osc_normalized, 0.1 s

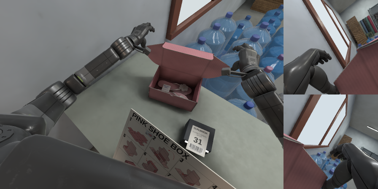R 638 -237 240, 66 11 -74, 75 -7 66, 84, tips 10 -3 124, 21 96 126, 4 96 125, -13 97 122, -27 94 107. L 674 168 240, 63 -23 -74, -75 7 -66, 84, tips 9 2 124, 21 -96 125, 5 -97 126, -12 -97 122, -28 -97 106. Base. Head 17 56. Camera 62 20 667, 53 16 -83, 29 -96 0

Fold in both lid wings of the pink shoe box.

[-0.055, 0.031, -0.005, 0.000, 0.000, 0.000, -0.75, 0.006, 0.000, -0.002, 0.000, 0.000, 0.000, 0.000, 0.000, 0.000, 0.000, 0.000, 0.000, 0.000, 0.000, 0.000, -0.060, -0.023, -0.004, 0.000, 0.000, 0.000, -0.75, 0.012, 0.001, -0.002, 0.000, 0.000, 0.000, 0.000, 0.000, 0.000, 0.000, 0.000, 0.000, 0.000, 0.000, 0.000, 0.000, 0.000, 0.000, 0.000, 0.000]
